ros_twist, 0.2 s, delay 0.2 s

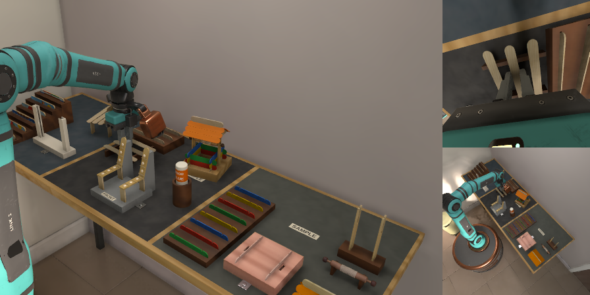R 576 274 34, 0 0 -100, 99 12 0, 17. Camera -119 -835 735, 63 61 -48, 71 -70 4

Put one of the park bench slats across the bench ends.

twist: {linear: {x: -0.050, y: -0.057, z: 0.193}, angular: {x: 0.02, y: -0.04, z: 0.00}}
gripper: {position: 0.000}
